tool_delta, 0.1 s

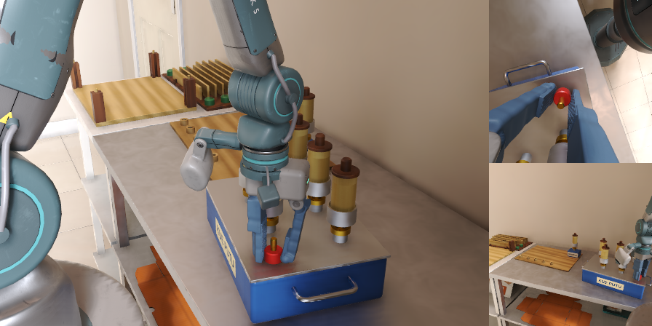R 25 466 679, 0 100 -1, -96 0 27, 26. Base. Camera 572, 0 43 90, 100 1 0

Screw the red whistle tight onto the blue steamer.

R495498500500499533515 B500500500
